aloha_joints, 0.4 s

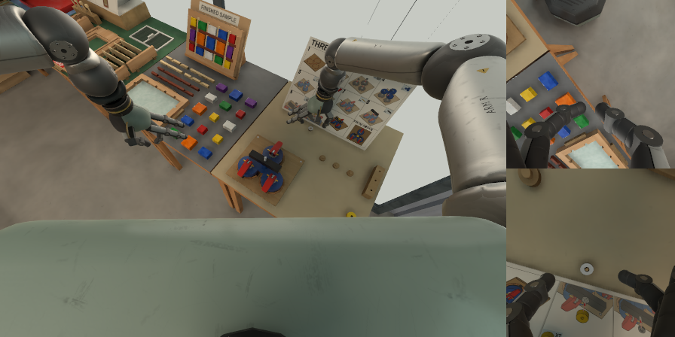R joints 87 24 -120 60 -62 13 52, 638 -257 64, -1 0 -100, 21 98 0, 77, tips 0 -54 145, 23 100 132, 0 41 143, -23 100 132. L joints 114 59 -120 120 -76 6 76, 446 311 222, 0 0 -100, -30 95 0, 10, tips 0 15 145, 23 -102 129, 0 -13 146, -23 -102 129. Torso joints 876. Base. Camera 117 0 720, 42 0 -91, -1 -100 0
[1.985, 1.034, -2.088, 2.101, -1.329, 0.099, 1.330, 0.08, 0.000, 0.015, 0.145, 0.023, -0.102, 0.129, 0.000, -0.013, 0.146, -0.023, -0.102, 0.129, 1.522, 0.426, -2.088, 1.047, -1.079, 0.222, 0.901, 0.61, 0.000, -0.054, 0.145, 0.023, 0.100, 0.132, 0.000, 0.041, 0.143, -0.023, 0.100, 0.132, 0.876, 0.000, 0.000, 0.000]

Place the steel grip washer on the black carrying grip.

[1.985, 1.034, -2.088, 2.102, -1.330, 0.099, 1.331, 0.08, 0.000, 0.015, 0.144, 0.023, -0.103, 0.129, 0.000, -0.013, 0.146, -0.023, -0.102, 0.129, 1.459, 0.389, -2.094, 0.927, -1.043, 0.237, 0.897, 0.39, 0.000, -0.040, 0.137, 0.023, 0.103, 0.129, 0.000, 0.025, 0.131, -0.023, 0.103, 0.129, 0.876, 0.000, 0.000, 0.000]
